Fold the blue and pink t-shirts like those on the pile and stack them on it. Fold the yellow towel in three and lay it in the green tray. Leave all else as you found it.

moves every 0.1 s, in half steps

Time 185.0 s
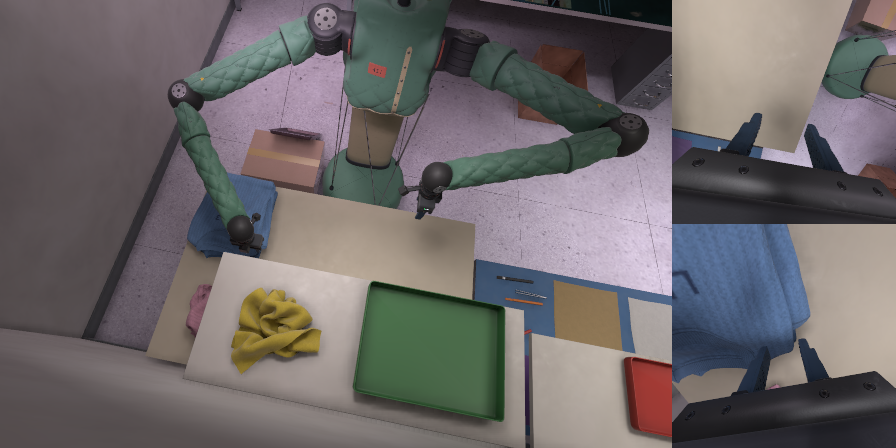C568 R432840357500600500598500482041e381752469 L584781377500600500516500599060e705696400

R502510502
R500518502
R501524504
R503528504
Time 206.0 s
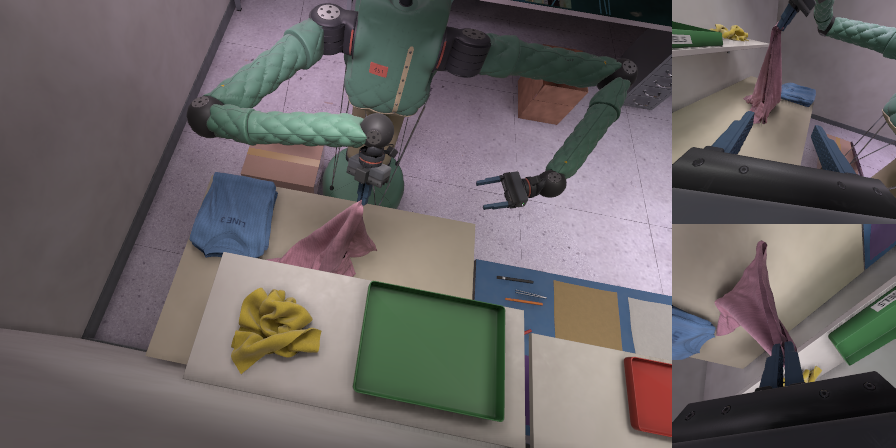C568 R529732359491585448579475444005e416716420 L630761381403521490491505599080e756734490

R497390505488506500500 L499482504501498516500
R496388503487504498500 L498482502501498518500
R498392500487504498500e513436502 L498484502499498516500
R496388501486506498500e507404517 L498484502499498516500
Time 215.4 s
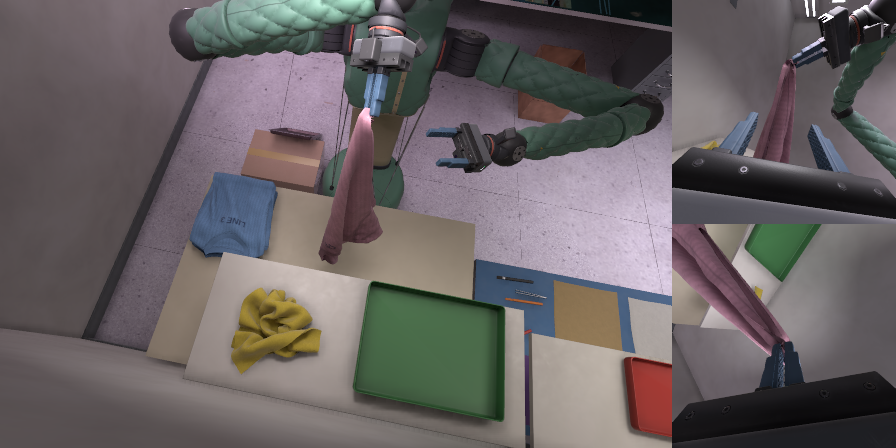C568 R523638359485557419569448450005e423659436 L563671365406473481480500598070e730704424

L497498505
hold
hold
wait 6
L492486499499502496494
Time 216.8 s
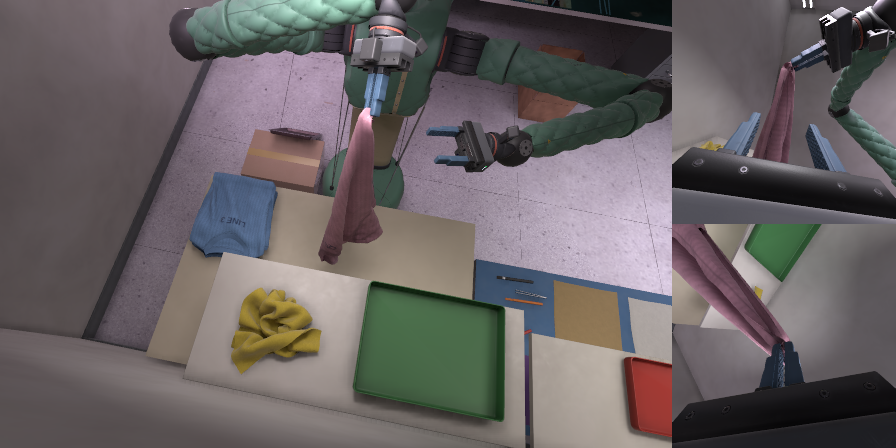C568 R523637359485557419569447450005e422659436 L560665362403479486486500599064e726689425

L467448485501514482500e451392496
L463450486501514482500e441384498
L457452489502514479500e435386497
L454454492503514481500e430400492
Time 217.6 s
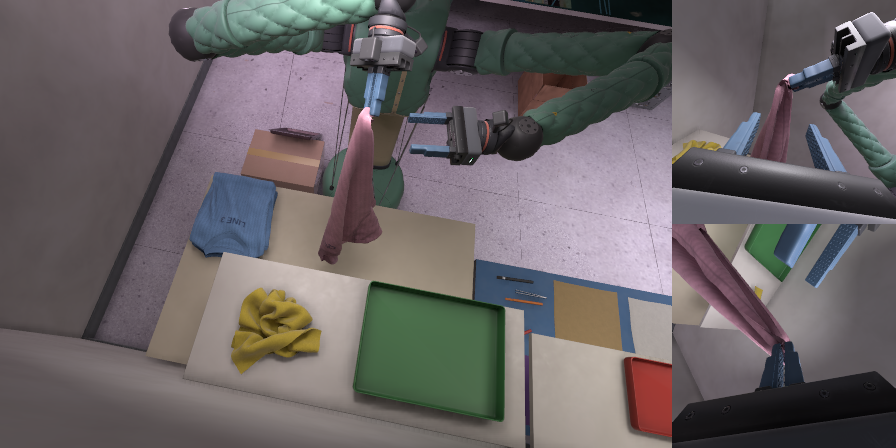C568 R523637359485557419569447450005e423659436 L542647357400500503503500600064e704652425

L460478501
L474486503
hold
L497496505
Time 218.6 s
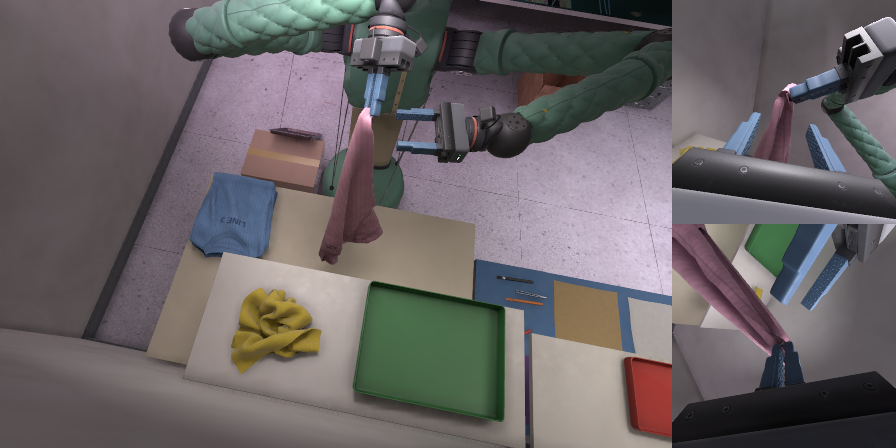C568 R523638359485557419569447450005e423659436 L537645356400500503503500600064e699650422

hold
hold
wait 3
L487498504
L472496505
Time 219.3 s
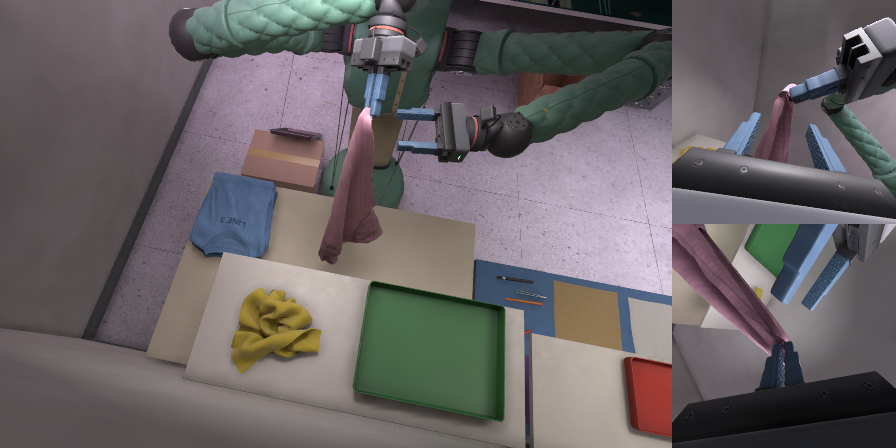C568 R523637359485557419569448450005e423659436 L536645356400500503503500600064e699650422

L454496504e458494469
L442496504e451492464
L438498507e448496460
L438498507e448498460
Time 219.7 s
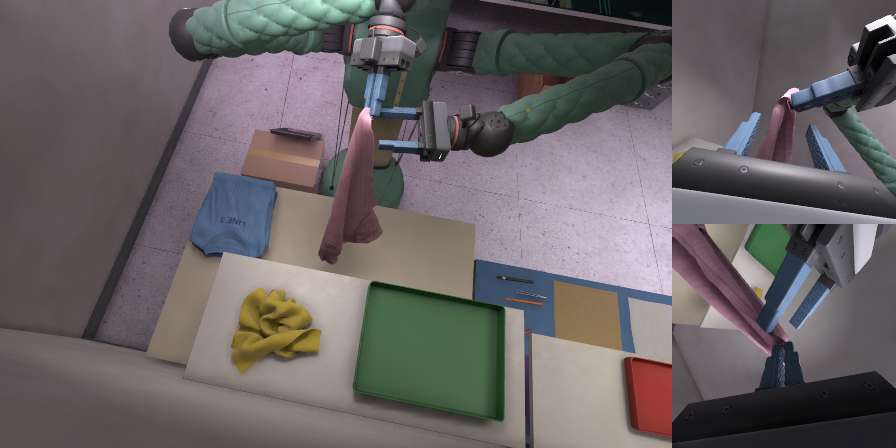C568 R523637359485557419569447450005e423659436 L526644357400500503503500600064e692647417

L452498506e456500467
L465496506
L483494505
hold
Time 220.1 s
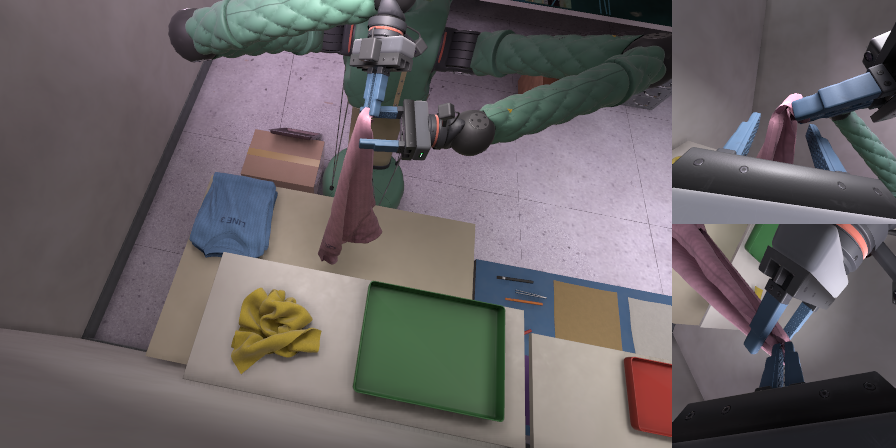C568 R523637359485557419569447450005e423659436 L518644357400500503503500600064e686647414

hold
L501498504
hold
hold
hold
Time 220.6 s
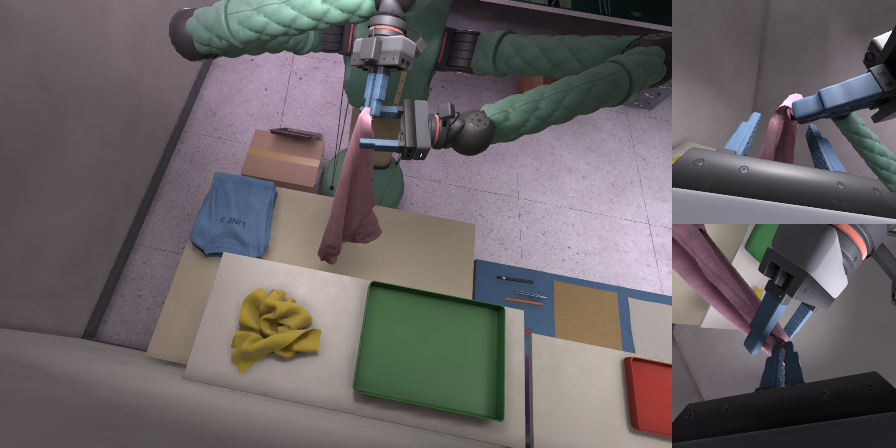C568 R523637359485557419569447450005e423659436 L518644357400500503503500600064e686647414

hold
L501498504
hold
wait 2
L498496502500500500460
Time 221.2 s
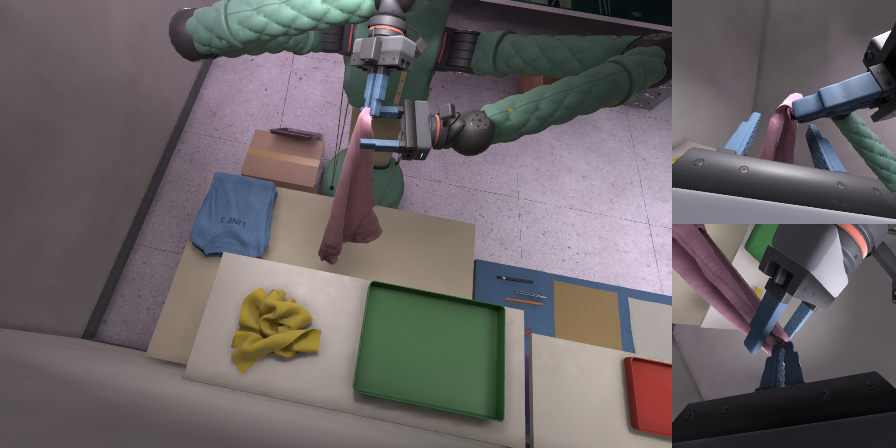C568 R523637359485557419569447450005e423659436 L519644357400500503503500600064e687647414

L496496503500500500460
L497498505500500500460
L499498504500500500460
L501498504500500500461
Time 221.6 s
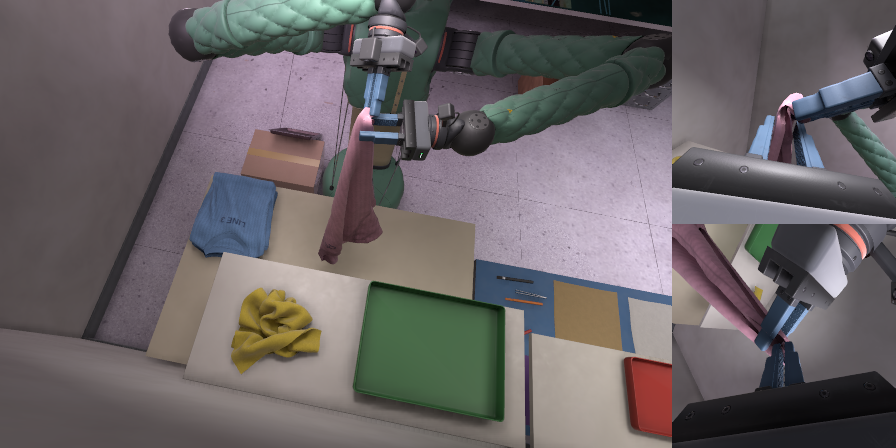C568 R523637359485557419569447450005e423659436 L519644357400500503503500600024e686647414

hold
L499496504
hold
hold
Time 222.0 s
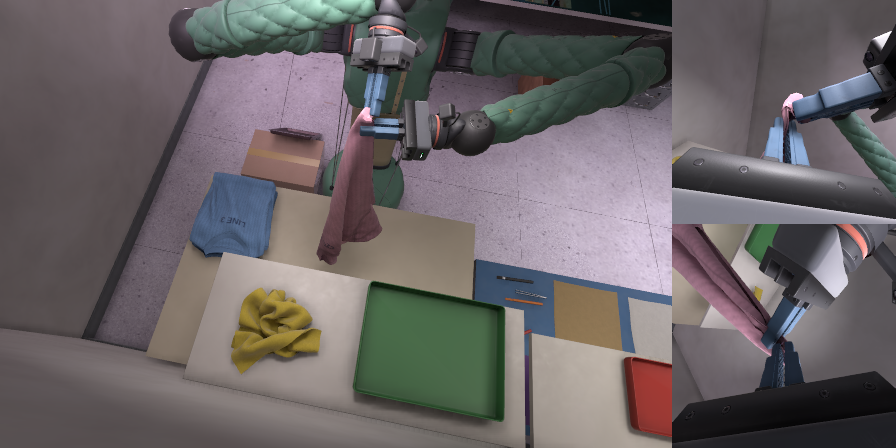C568 R523637359485557419569447450005e423659436 L519644357400500503503500600005e686647414

hold
hold
hold
hold
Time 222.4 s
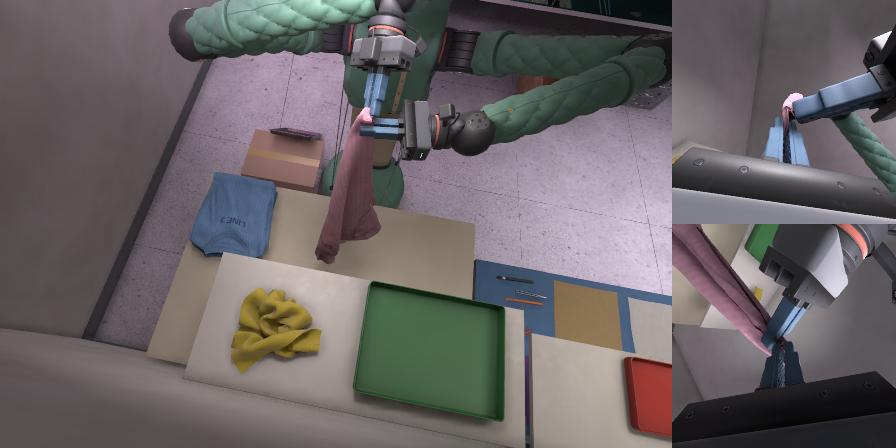C568 R523637359485557419569447450005e423659436 L519644357400500503503500600005e686647414

hold
hold
R499494508500502500511
R500492512
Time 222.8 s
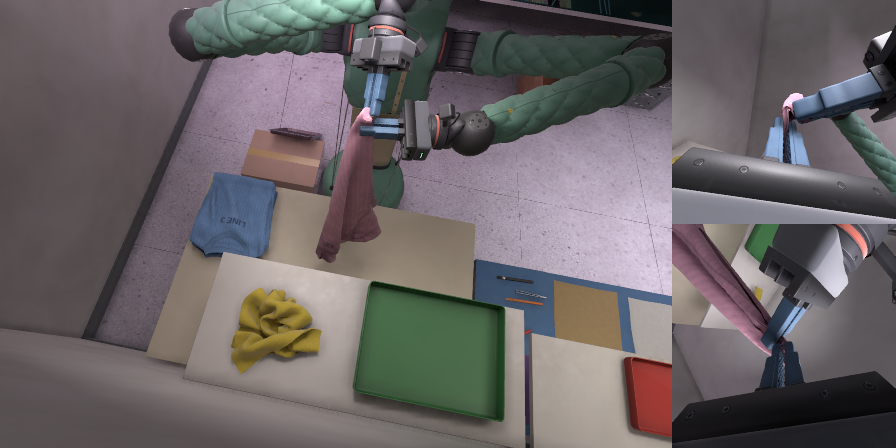C568 R523637359485557420569448450005e423659436 L519644357400500503503500600005e686647414

R501488518500500500500e501492504
R502484522e496484515
R498482525e495480519
R496482525e495484519
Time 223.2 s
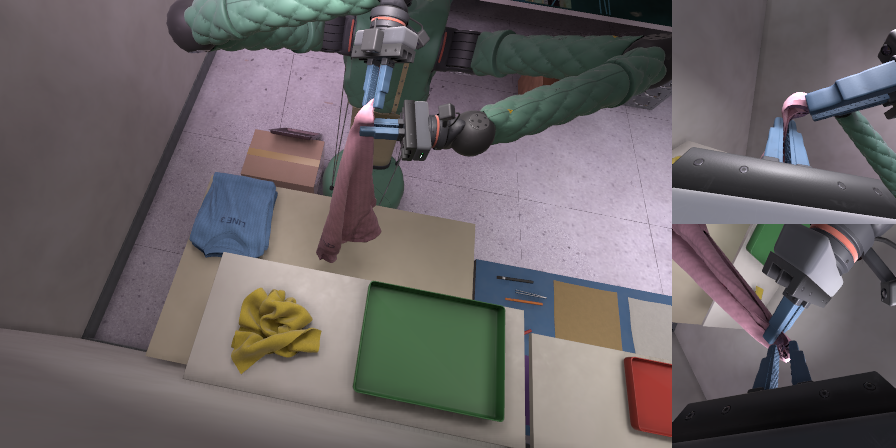C568 R524635362485557420569448450016e423655440 L519644357400500503503500600005e687647414

R494484521e496492511
R494486521
R492486522
R491486520
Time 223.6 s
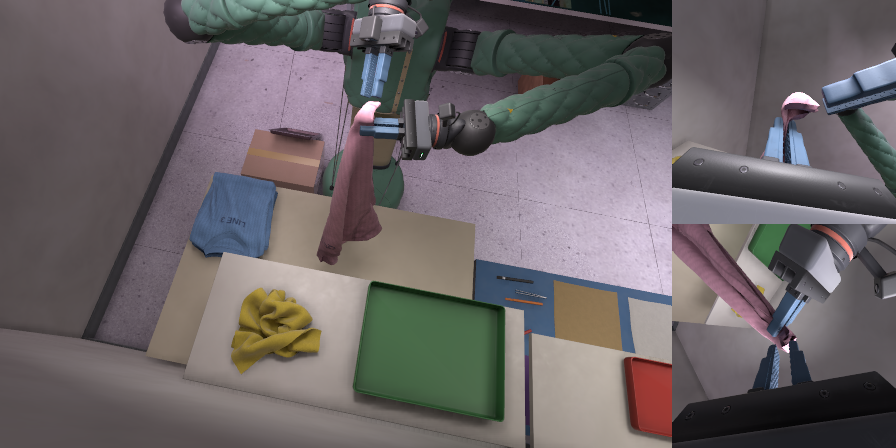C568 R523632366485557420569448450016e421652443 L519644357400500503503500600005e686647414

R491488518
R493492516
R496494511
hold
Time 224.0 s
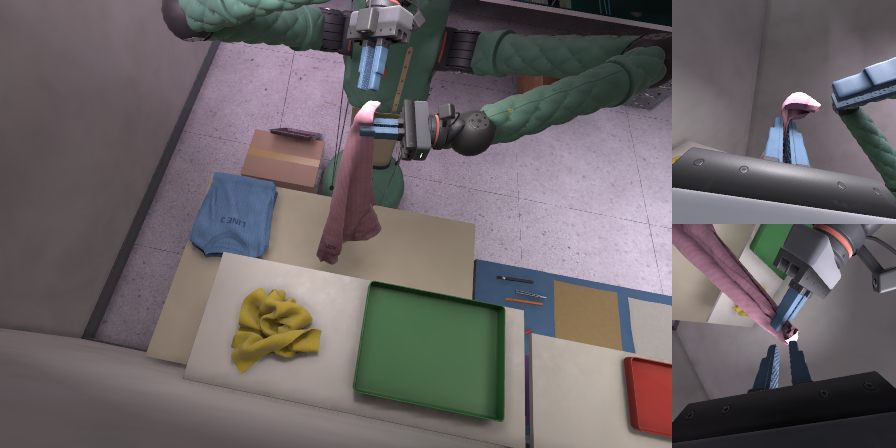C568 R521631369485557419569448450016e420652445 L519644357400500503503500600005e686647414

hold
hold
hold
R499496504
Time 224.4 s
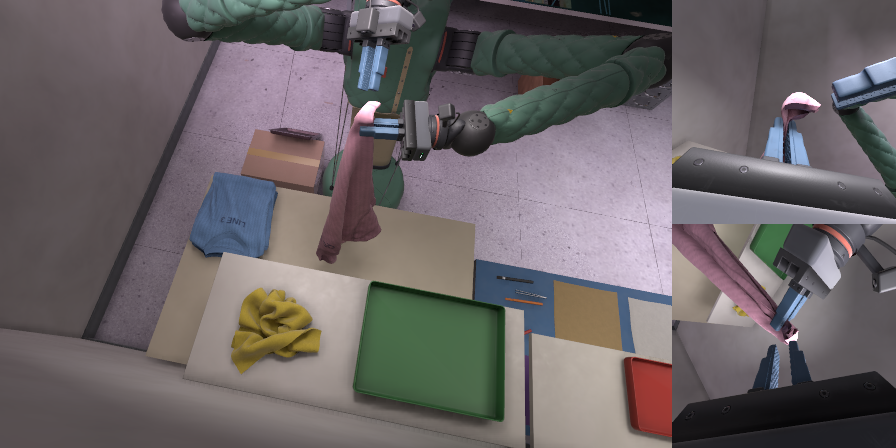C568 R521631368485558420569448450016e420652445 L519644357400500503503500600005e686647414

hold
R499496504500500500540
R487500508501500496540
R470506515502500489538
R446512526504500479500 L500498502
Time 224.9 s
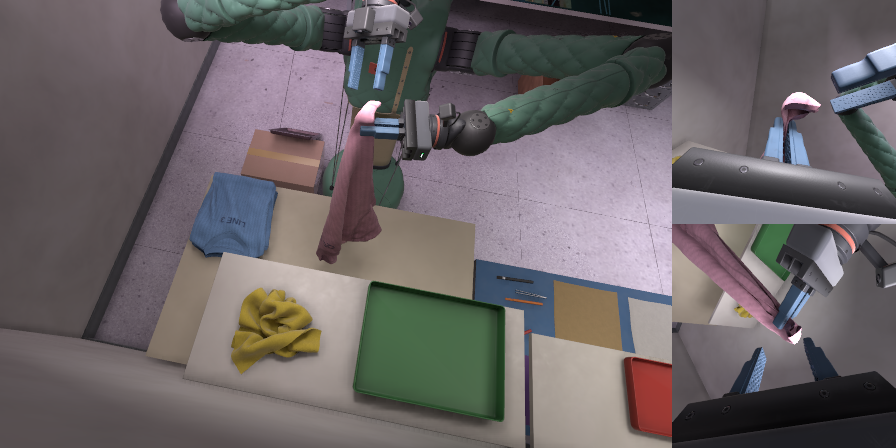C568 R519632369487559420567446449056e418653446 L519644357400500503503500600005e686647414

R427518533505500473500 L500498502
R417524537509500468500 L501496504
R421526536509500468500 L503496504
R433528532509500468500 L507496503
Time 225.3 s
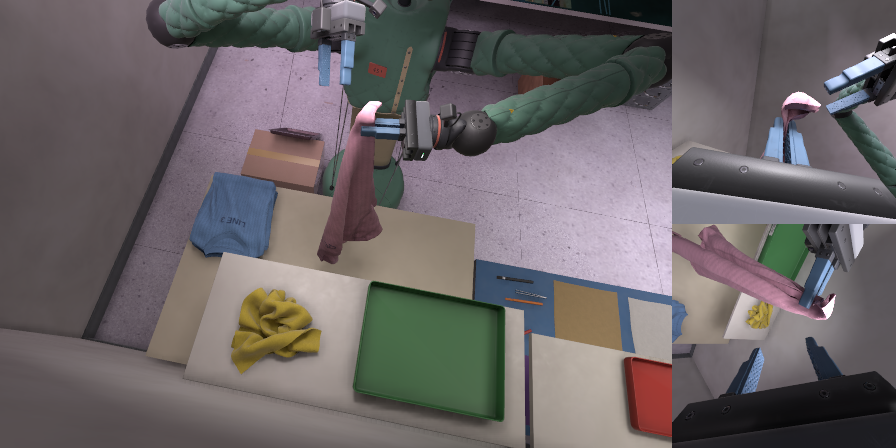C568 R504637376500564423555436446060e403666453 L519644357400500503503500600005e687647414

R442530528509500468500 L511496502
R456532526509500468500e445564536 L510496500500498500500
R465534522509500468500e451562535 L512498498500494500500
R473536521509500468500 L512498500500488500500
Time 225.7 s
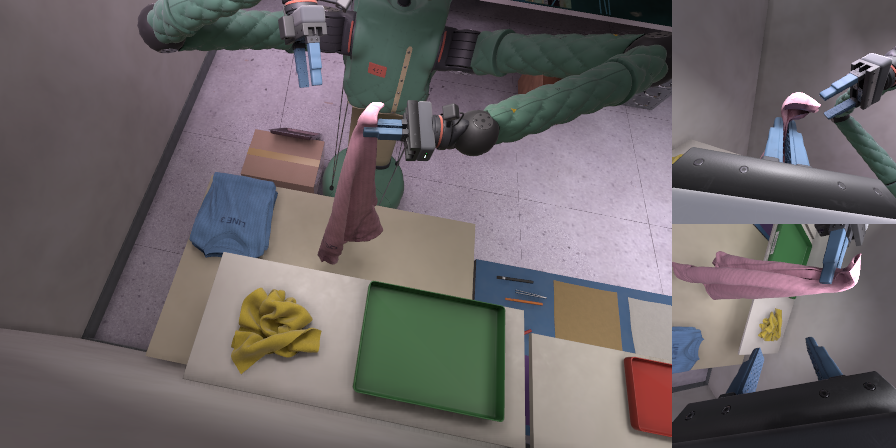C568 R493644381515567427539428442060e391678462 L521645356400500501501500600005e688647415

R477538518509500468500 L512496500500482500500
R479542518509498468500 L514494500500478500500
R479546518509498468500 L514496500500478500500
R481550518509500468500 L516498501498478500500
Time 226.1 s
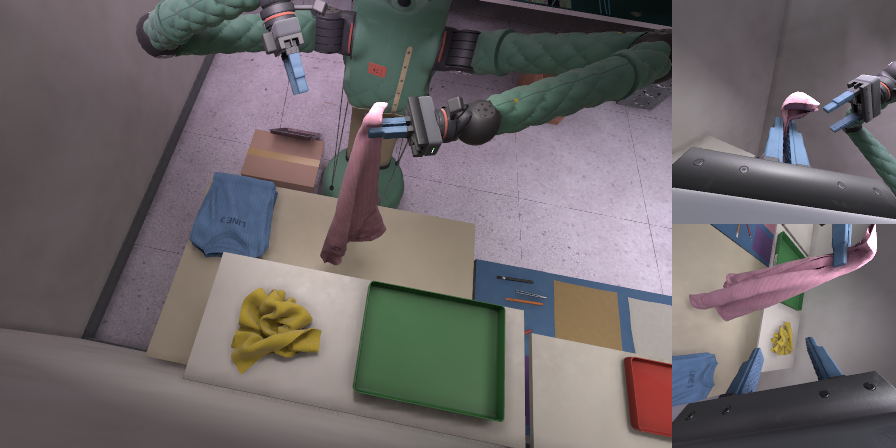C568 R488653384530566431522425438060e383691470 L523644356401500487487500599005e692647418

R483552517509500468500 L516498501498478500500
R484554515509500468500 L518496501500478502500
R486556515509500468500e469562552 L518494501500478502500
R488558514509498468500e472556558 L518498501500478500500
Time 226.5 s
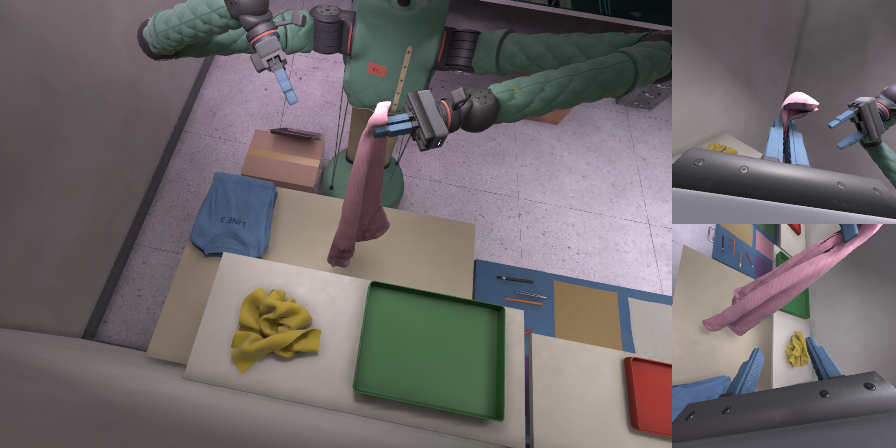C568 R484664387545561434504425434060e375703481 L525644355404500473473500596005e696649419

R490560514509498468500 L518496501500478500500
R492558514509500468500 L517496503500478500500
R494558511509500468500 L514496502500478500500e500514488
R497558509509500468500 L514498502500478500500e497516484
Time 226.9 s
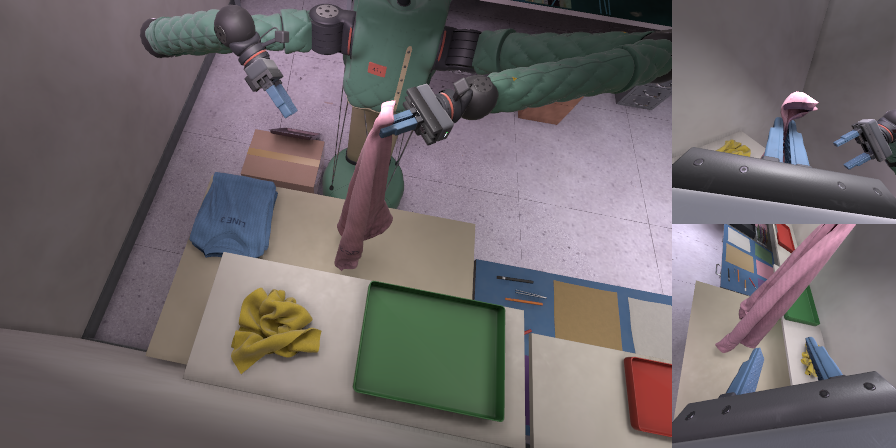C568 R481677389558553438488430429060e370714494 L528644355409500458458500591005e698650420

R499558506509500468500 L512498500500478500500e493510485
R503556506507500468500 L510496500500478500500e490502488
R505556505506500466500 L510496500500476500500e485498486
R507554505508498466500 L508496501498476500500e481496487
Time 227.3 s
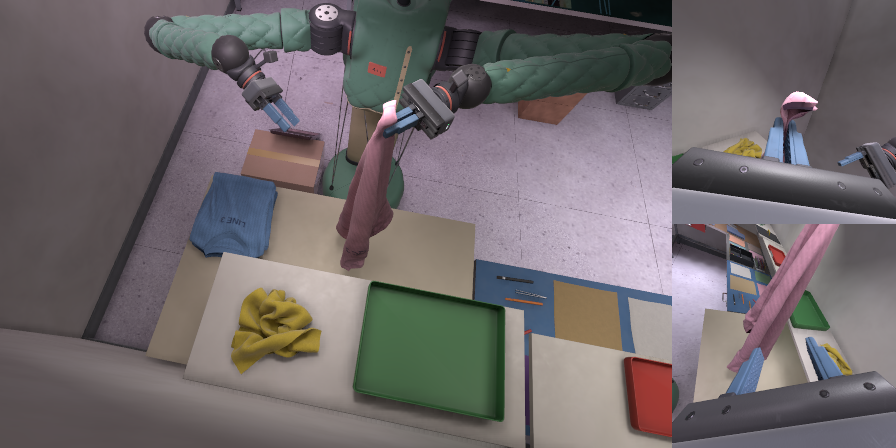C568 R481689390569542441473439426060e368721507 L530644355417501445445500583005e698651419

R509552503509498468500 L508496501498476502500e478490490
R511554502509500468500 L508498499500476502500e474486492
R513554502509500468500 L508496499500474500500e472482493
R513554502509500468500 L508496501500474500500e468480493
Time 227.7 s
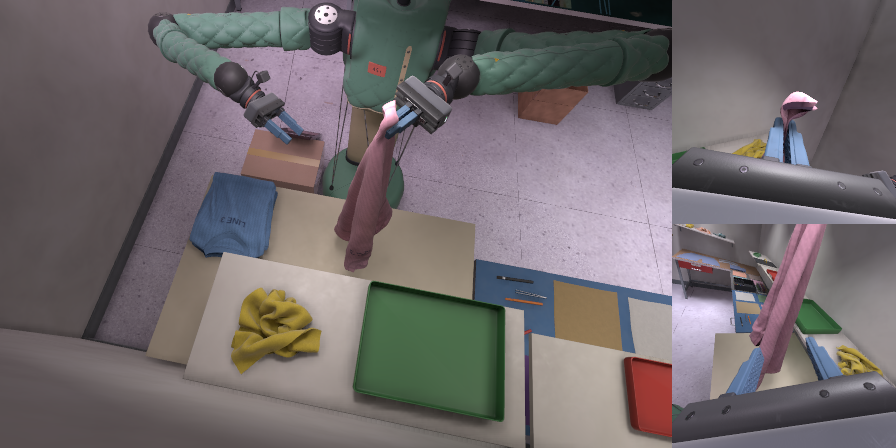C568 R482701390577528443460452422060e367726515 L531645354427500431431500573005e695648419

R514554500507500468500 L506496501500474500500
R516554501507500468500 L508498499500474500500
R516554501507500468500 L508498499500474500500
R518556499509500468500 L508496501500476500500
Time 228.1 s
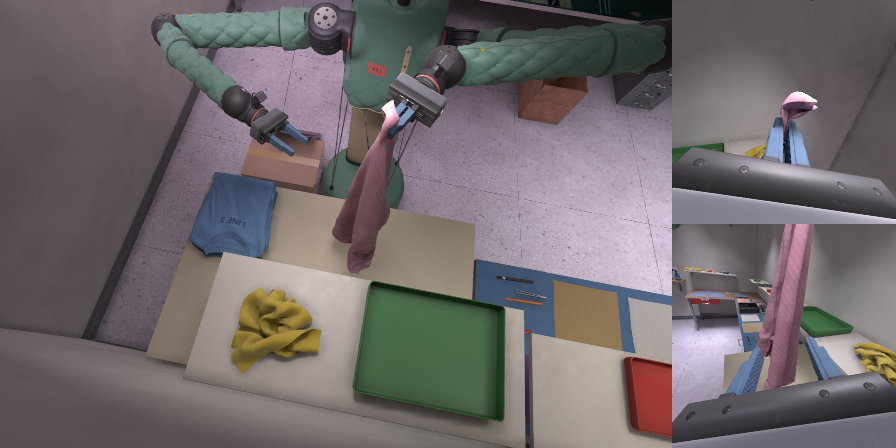C568 R485713390582513444451466420060e367731520 L531645354441500419419500559005e689642420

R522556498509500468500 L506496501500476500500
R524554500509500470500e504536485 L506496501500476500500
R524552500507500470500e505542483 L504498501500476500500
R524550498507500470500e506552479 L506496501500476500500
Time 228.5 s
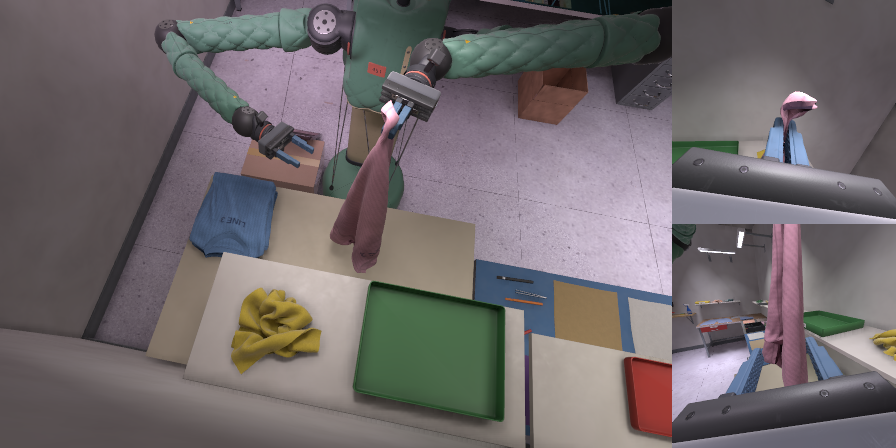C568 R488723389583500444445481418060e367737519 L532645353453500412412500547005e682637421

R524550498507500472500e512572476 L504496501498478500500
R524548498506500475500e512580478 L504498501498480500500
R522538498504500479500 L505496503500482502500
R520530500503500483500 L505496503500486502500
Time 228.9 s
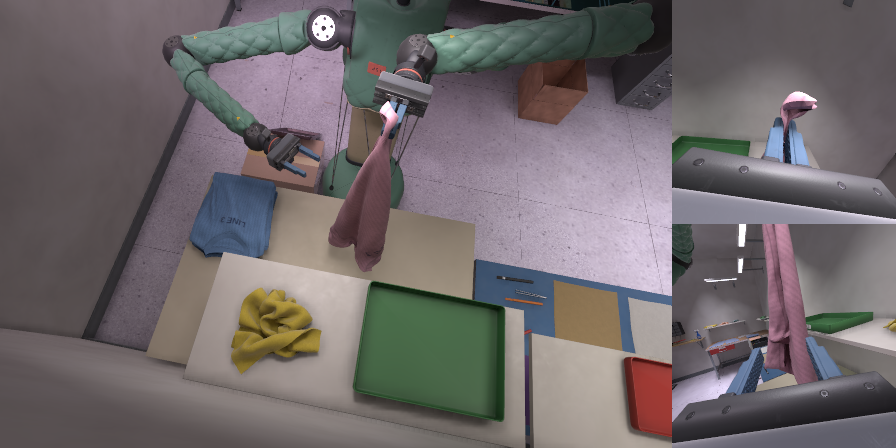C568 R493735388582485444443497418060e369751516 L532645353467500405405500533005e675631422

R513514502502500489500 L505494503500492500500
hold
hold
hold
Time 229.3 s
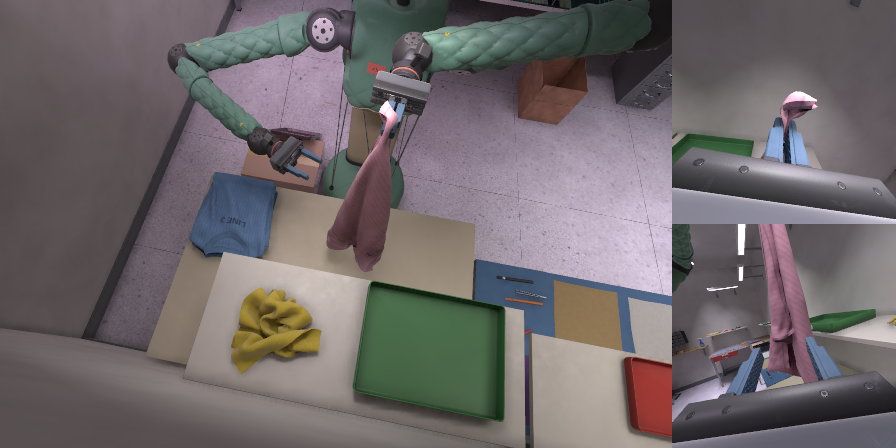C568 R494737388581482444443500418060e370757516 L532644353471500404404500529005e674630422

L503498504
hold
R504498501
R506498499 L505496503
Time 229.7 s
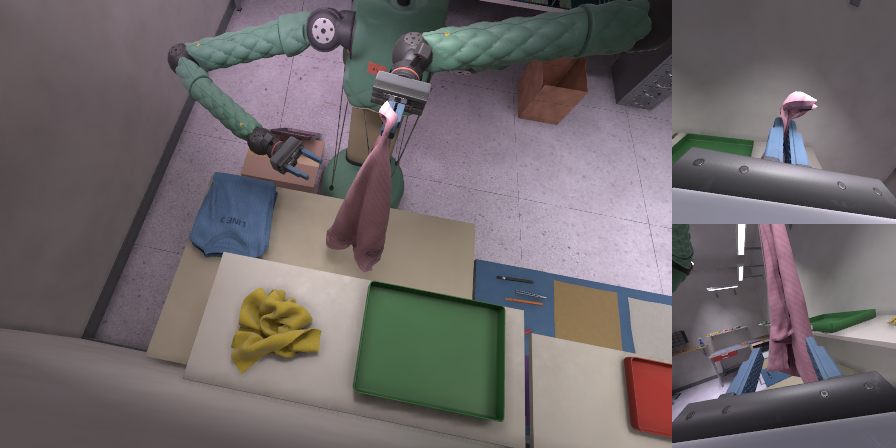C568 R494737388581482444443500418060e370757515 L532645353471500404404500529005e673630422

L507496503
R504496501
R505496503
hold
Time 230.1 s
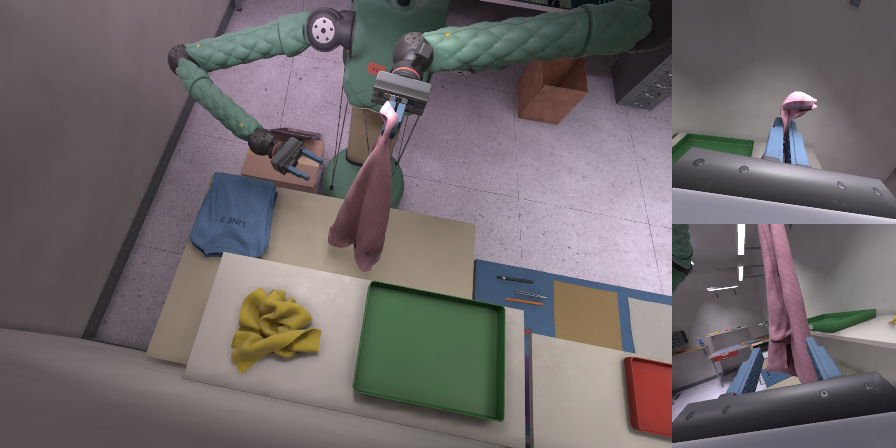C568 R495737387581482444443500418060e370758515 L532644353470500404404500530005e674630422

hold
hold
hold
hold
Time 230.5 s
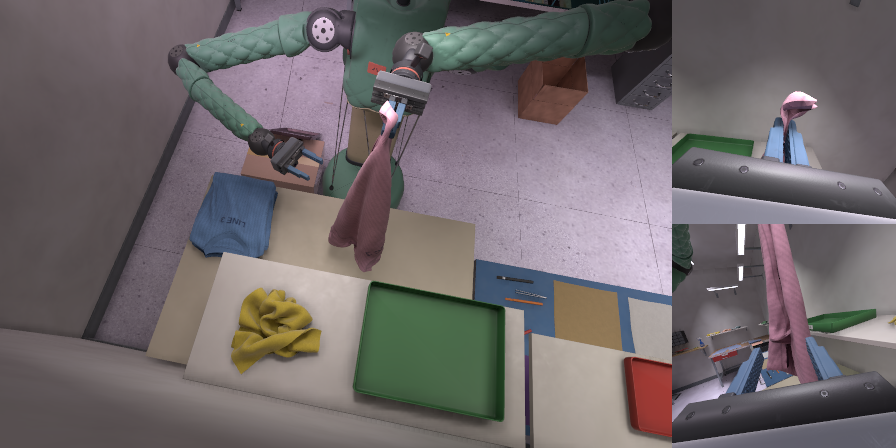C568 R495737387581482444443500418060e370758515 L532644353470500404404500530005e674630422

hold
hold
hold
hold
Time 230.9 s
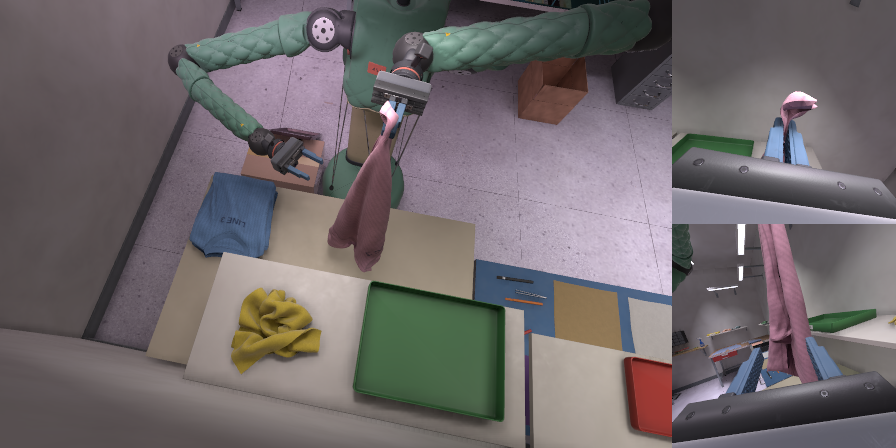C568 R495737387581482444443500418060e370758515 L532644353470500404404500530005e674630422

hold
hold
hold
R512496500500498502505
R524494498503498506500
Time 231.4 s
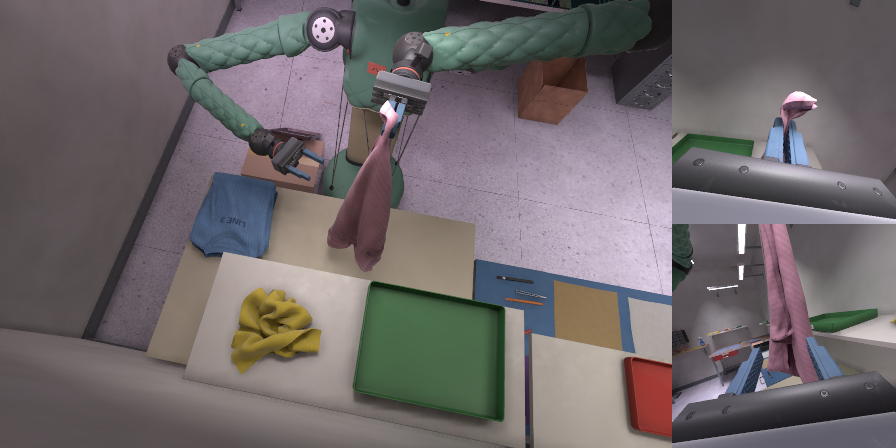C568 R496737387582483445444500417065e370757514 L532644353471500404404500529005e674630422

R536492496503496508500
R542492495506496509500
R543492492506496509500
R541492493506496509500e501464449
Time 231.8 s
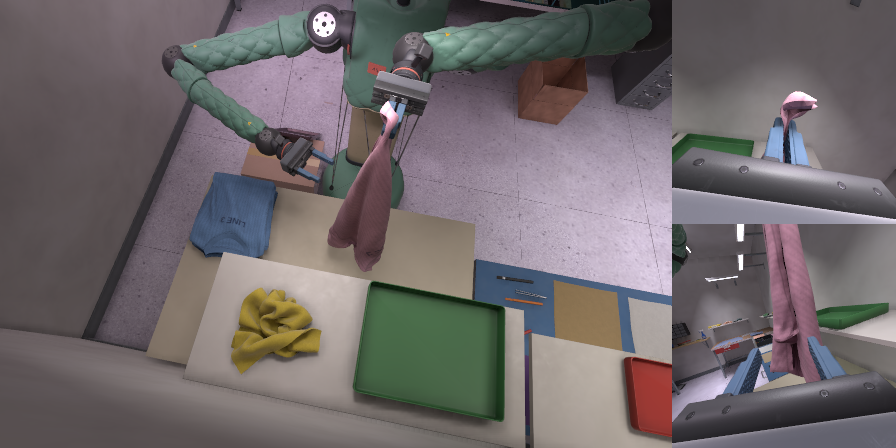C568 R504736385584490446446500416065e370750505 L532645353471500404404500529005e674630422

R539494493506496509500e503464449
R541496493506496509500e503456447
R541496491506496509500e505450444
R543496488506498509500e506454444
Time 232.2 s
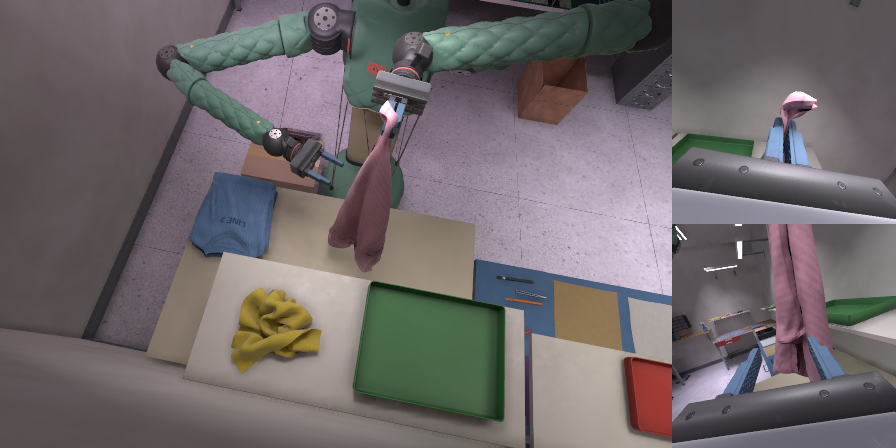C568 R512735383585497448448500414065e370741496 L532644353471500404404500529005e674630422

R546498486503498508500e513462437
R550498483503498506500e515472434
R549498479e519486434
R547496478e519490436
